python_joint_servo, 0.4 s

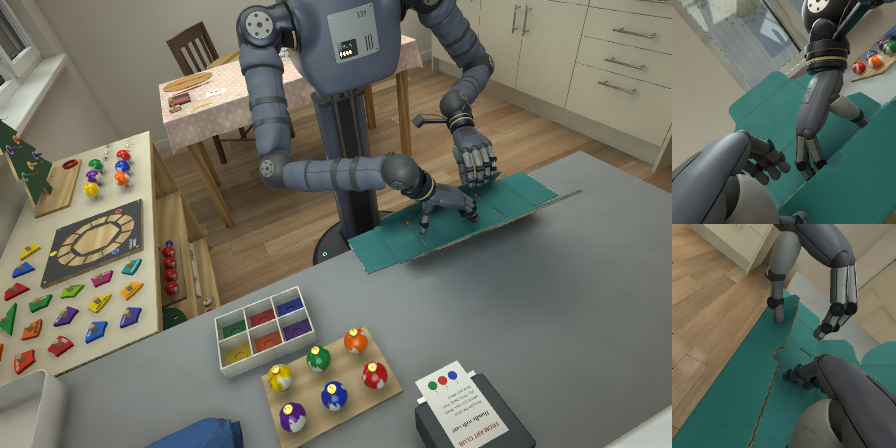R joints 37 16 -50 85 62 -68 -43, 488 24 774, 2 2 -100, 7 100 3, 96, tips 13 -12 123, 21 102 126, 4 107 124, -12 107 121, -28 104 102. L joints -3 39 -38 128 -18 -44 50, 449 119 831, 48 -16 -86, -82 26 -51, 45, tips 18 -17 124, 21 -77 125, 4 -77 126, -13 -78 122, -28 -80 109. Torso joints 687. Base. Camera 1078 -373 1410, -74 17 -65, 36 92 -17
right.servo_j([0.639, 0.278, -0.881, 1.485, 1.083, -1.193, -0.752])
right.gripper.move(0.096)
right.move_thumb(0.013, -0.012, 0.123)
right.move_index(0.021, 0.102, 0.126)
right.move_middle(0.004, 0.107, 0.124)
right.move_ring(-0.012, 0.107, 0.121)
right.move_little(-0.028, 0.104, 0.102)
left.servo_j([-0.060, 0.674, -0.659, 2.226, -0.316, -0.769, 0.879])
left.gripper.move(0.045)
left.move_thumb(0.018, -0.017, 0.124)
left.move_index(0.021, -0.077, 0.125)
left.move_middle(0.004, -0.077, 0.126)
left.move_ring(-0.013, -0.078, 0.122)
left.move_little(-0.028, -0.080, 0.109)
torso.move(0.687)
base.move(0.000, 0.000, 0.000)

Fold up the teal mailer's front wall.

right.servo_j([0.628, 0.277, -0.883, 1.454, 1.091, -1.183, -0.777])
right.move_thumb(0.015, -0.010, 0.124)
right.move_index(0.021, 0.104, 0.125)
right.move_middle(0.004, 0.106, 0.125)
right.move_ring(-0.012, 0.107, 0.122)
right.move_little(-0.028, 0.105, 0.102)
left.servo_j([-0.123, 0.725, -0.634, 2.317, -0.300, -0.920, 0.913])
left.gripper.move(0.040)
left.move_thumb(0.012, -0.022, 0.123)
torso.move(0.685)
